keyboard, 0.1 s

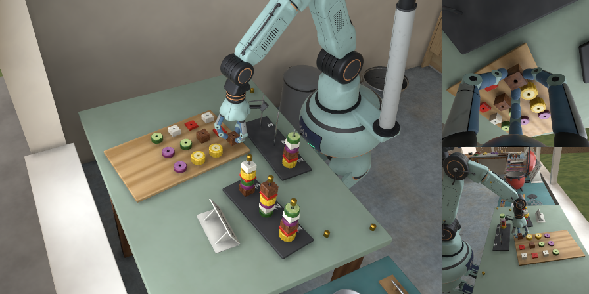R 61 994 1113, 0 100 0, -45 0 -89, 33, tips 0 -24 146, 19 12 145, -22 14 146. Base. Camera 1054, 1 69 73, 100 -2 0

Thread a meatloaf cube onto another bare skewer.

> d5 r18 w5 x15
